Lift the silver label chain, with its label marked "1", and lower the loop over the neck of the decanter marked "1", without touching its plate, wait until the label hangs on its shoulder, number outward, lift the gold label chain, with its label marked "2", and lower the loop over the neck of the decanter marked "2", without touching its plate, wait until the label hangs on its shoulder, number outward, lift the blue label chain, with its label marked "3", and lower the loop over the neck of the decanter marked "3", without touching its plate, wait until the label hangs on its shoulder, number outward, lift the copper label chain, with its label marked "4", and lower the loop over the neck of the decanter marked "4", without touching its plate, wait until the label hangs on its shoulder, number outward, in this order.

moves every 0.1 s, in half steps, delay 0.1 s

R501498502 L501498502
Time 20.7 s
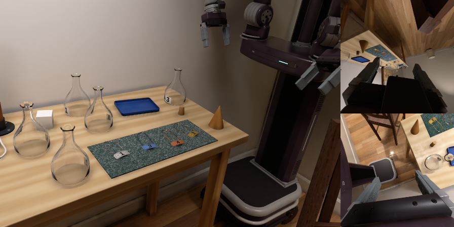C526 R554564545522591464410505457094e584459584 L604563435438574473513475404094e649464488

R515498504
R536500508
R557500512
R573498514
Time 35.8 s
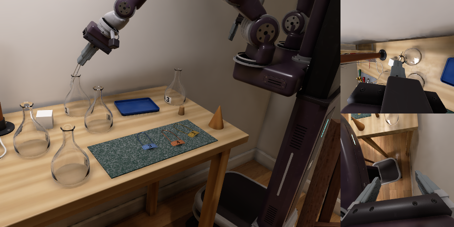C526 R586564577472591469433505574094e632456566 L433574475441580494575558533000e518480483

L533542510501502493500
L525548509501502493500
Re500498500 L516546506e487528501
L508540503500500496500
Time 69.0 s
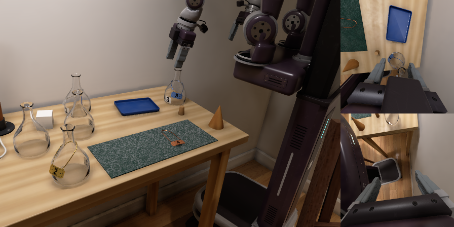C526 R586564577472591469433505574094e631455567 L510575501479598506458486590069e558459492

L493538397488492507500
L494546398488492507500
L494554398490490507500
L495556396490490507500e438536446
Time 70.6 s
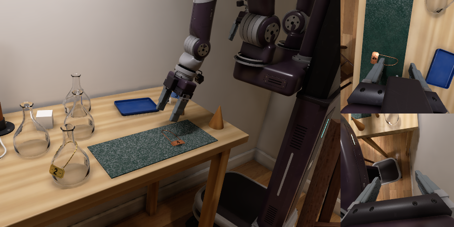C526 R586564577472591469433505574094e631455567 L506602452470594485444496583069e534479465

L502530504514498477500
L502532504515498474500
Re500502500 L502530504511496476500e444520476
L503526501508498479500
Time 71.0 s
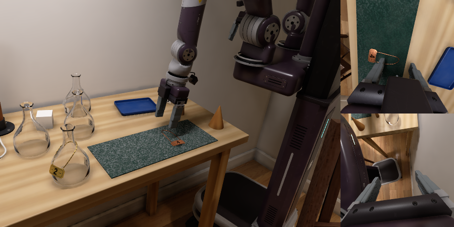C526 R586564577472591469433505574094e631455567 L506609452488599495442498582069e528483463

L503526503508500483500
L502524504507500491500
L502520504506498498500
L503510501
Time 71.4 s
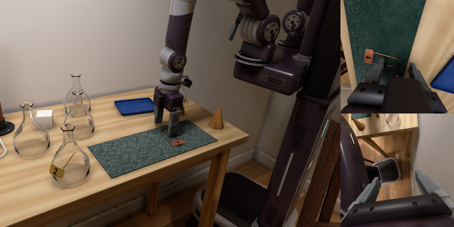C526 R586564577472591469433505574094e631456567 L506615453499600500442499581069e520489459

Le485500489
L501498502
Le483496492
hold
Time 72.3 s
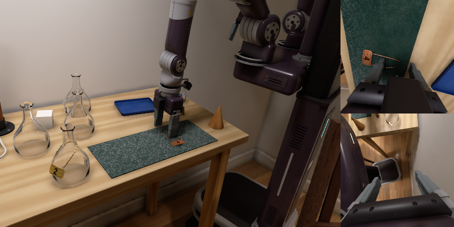C526 R586564577472591469433505574094e631456567 L506617453499600501441498581069e519491458

L503506501
hold
hold
hold
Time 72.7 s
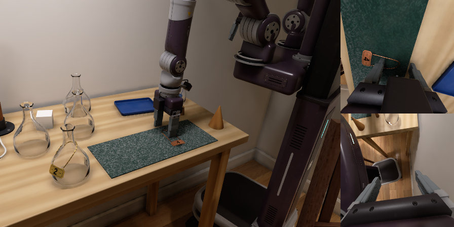C526 R586564577472591469433505574094e631455567 L506617453499600500441499581069e518491458

L501504502
L501502502504500498460
L501502502504500498460
L501502502502498499460
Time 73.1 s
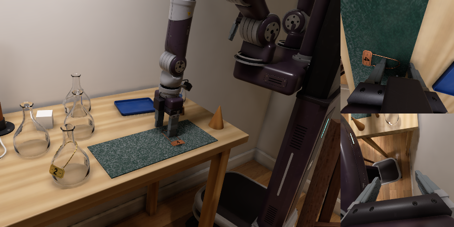C526 R586564577472591469433505574094e631456567 L507617453499600500442499581062e518491458

L495502504501498502480
hold
hold
L493502503502500499494
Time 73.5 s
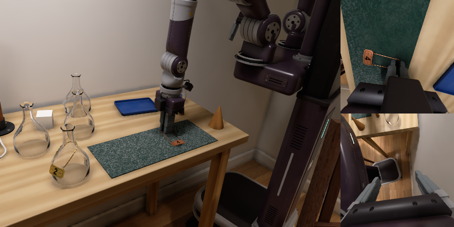C526 R586564577472591469433505574094e632456567 L507617452499600501442499581012e519491458

L493502503502500499494
hold
L493500503501498502495
hold
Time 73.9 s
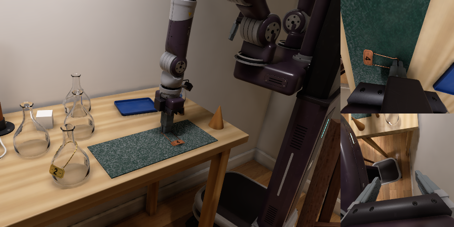C526 R586563577472591469433505574094e631456567 L507617453500600501442499581000e519492458

hold
L496500500499500503500
L498490496495500504500
L499478494492500508500
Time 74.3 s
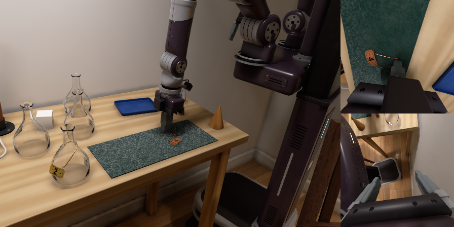C526 R586564577472591469433505574094e631456567 L507617453499600501441499581000e519492458

L503464488491500510500
L508450483491502515500
L506438478488506518500
L502432475485510522500
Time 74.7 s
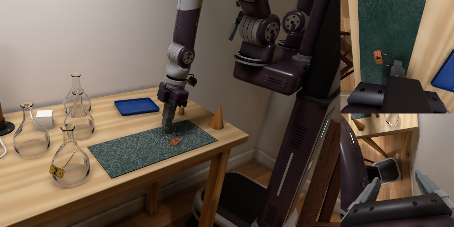C526 R586564577472591469433505574094e631456567 L508608449490599494443499582000e524484459

L488434472483518520500
Re500502500 L475438472481524517500e531458511
L458446472479530513500e520470511
L444452472479536511500
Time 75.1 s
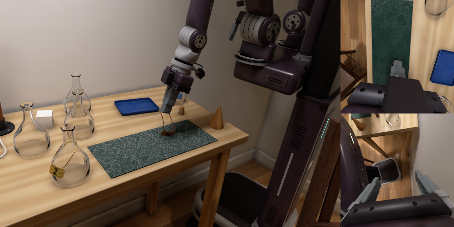C526 R586564577472591469433505574094e632456567 L505595444475596485453502588000e534473462

L436458473476538510500
L431462475475540508500
L428464474475540507500
L428464474474540505500
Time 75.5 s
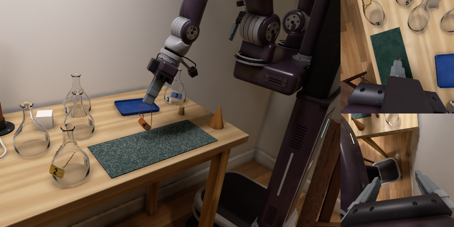C526 R586563577472591469433505574094e632456566 L489585437461589477484518597000e536471464

L427464477474538505500
L423464478474538505500
L422468481473538503500
L420470482472540501500
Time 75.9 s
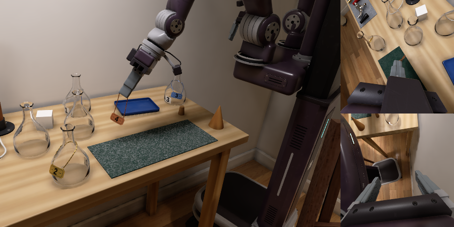C526 R586564577472591469433505574094e632456566 L472578431451583473512537592000e533472465

L418472487471540499500
L418476491473538498500
L415478495474538496500
L416482501475538493500
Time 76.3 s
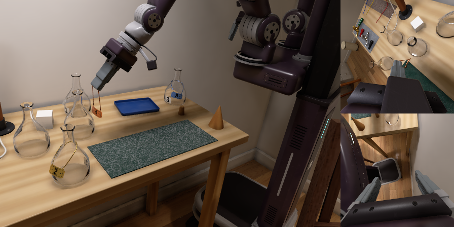C526 R586564577472591469433505574094e632456566 L453573428445579473539554575000e528476464

L420486510480534493500
L428488515483528496500
L442492516488522498500
L455492517493516499500
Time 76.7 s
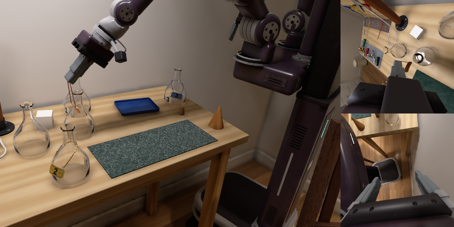C526 R586564577472591469433505574094e632456566 L438571429443578475557560556000e520482464

L470494517497510499500
L482496514
L495498509
hold
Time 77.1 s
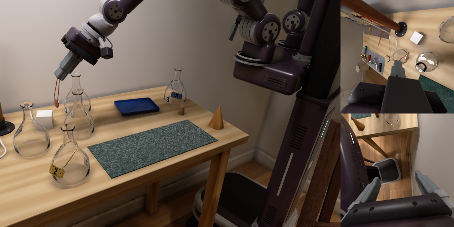C526 R586564577472591469433505574094e632456566 L430570432442578477562561550000e517486465

hold
L503498501
hold
hold
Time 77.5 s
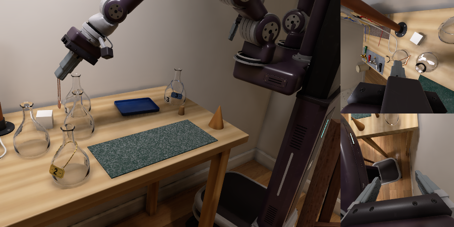C526 R586564577472591469433505574094e632456566 L430570432441578477562561550000e516486465

hold
hold
L521498513
L539500525502500499500
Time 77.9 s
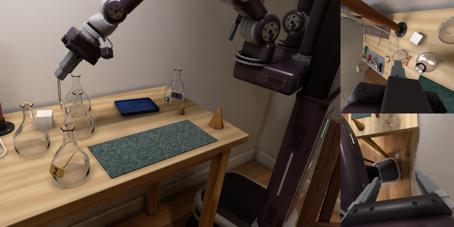C526 R586564577472591469433505574094e632456566 L430570432441578477562561550000e516486466

L546500531
L547502530502502499500
L547508528503502497500
L544518527504500494500
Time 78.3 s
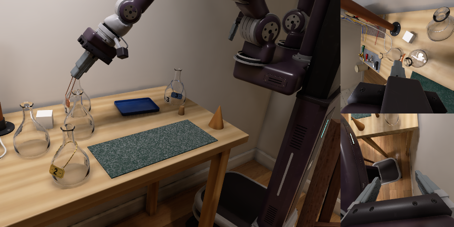C526 R586564577472591469433505574094e632456566 L439571438441578478562560550000e521480468

L540528527505500491500
L536534524503502492500
L529542518503502492500
L521546513501502493500
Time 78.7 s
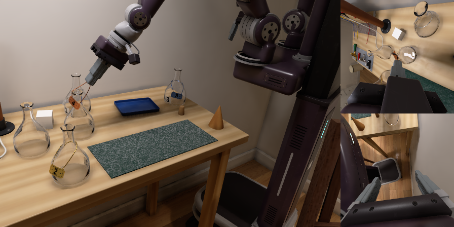C526 R586564577472591469433505574094e632456566 L447577443445582481565556551000e522478470

L515548509502502495500
L509542505501500497500
L503522503
hold
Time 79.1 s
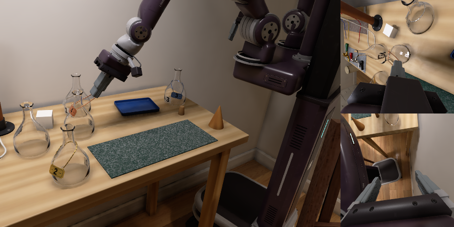C526 R586564577472591469433505574094e632456566 L450588445449584483568552551000e519483469

L503496501500500500500
hold
hold
hold
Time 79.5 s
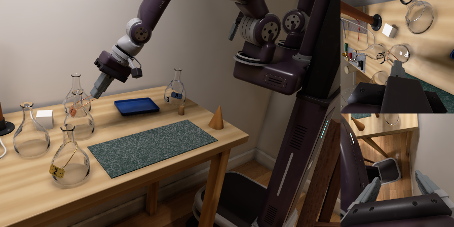C526 R586564577472591469433505574094e632456566 L450588445449584482568552551000e518483469

L503498501500500500511
hold
hold
hold
hold
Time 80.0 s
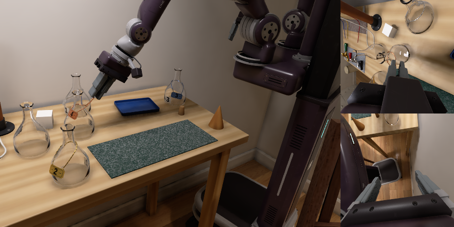C526 R586564577472591469433505574094e632456566 L450588445449584483568552551011e518483469

hold
hold
hold
L503476501498500505500
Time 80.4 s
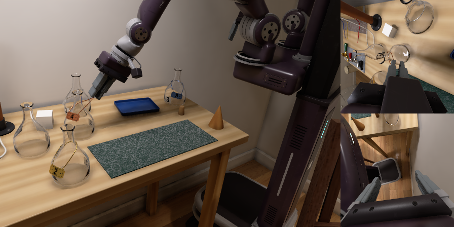C526 R586564577472591469433505574094e632456566 L450588445449584483568552551011e518483469

L505452502498498510508
L516434506499498513500
L528426510497498514522
L548434516
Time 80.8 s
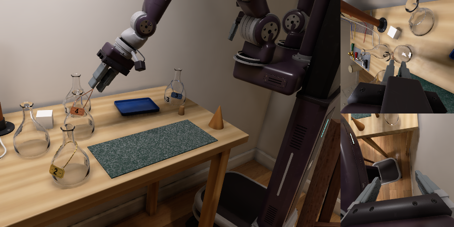C526 R586564577472591469433505574094e632456566 L452579446444580481564557551019e523478470

L566446522499500503522
L573454523
L575456522500500500521
L573458523
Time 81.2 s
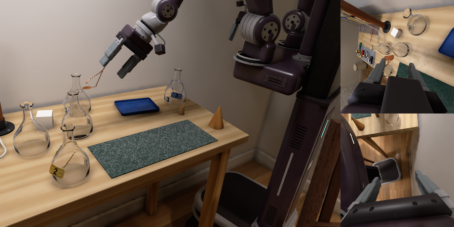C526 R586564577472591469433505574094e632456566 L462568450440578480561561551063e537466475

L568460523502500499510
L555468518
L538478512499500498500
L520488507
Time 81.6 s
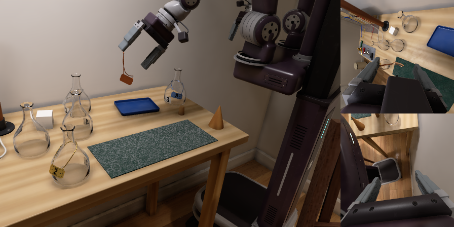C526 R586564577472591469433505574094e632456566 L477559455440577480561561551094e552459480

hold
hold
hold
hold
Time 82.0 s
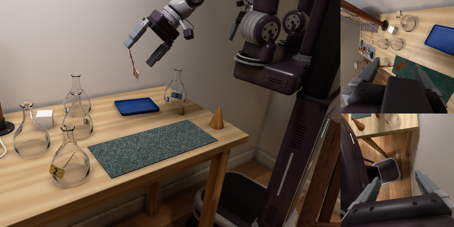C526 R586564577472591469433505574094e632456566 L481557456440578480561561551094e555458481

hold
hold
hold
hold
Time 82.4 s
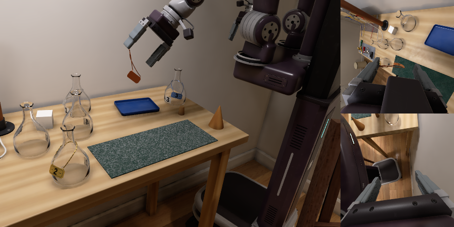C526 R586564577472591469433505574094e632456566 L481557456440578480561560551094e555458481

hold
hold
hold
hold
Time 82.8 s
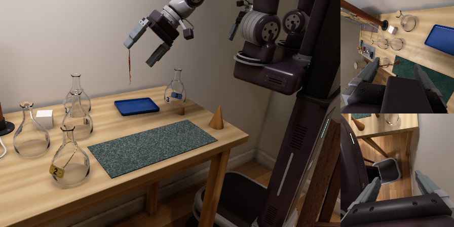C526 R586564577472591469433505574094e632456566 L481557456440578480561560551094e555458481

hold
hold
hold
hold
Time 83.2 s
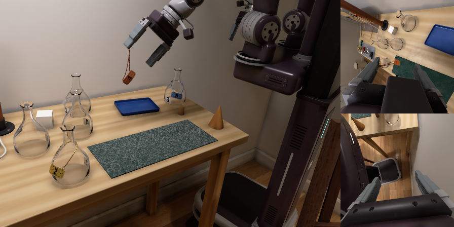C526 R586564577472591469433505574094e632456566 L481557456440578480561560551094e555458481

hold
hold
hold
hold
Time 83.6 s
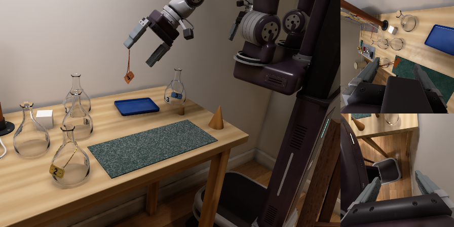C526 R586564577472591469433505574094e632456566 L481557456440578480561560551094e555458481

hold
hold
hold
hold
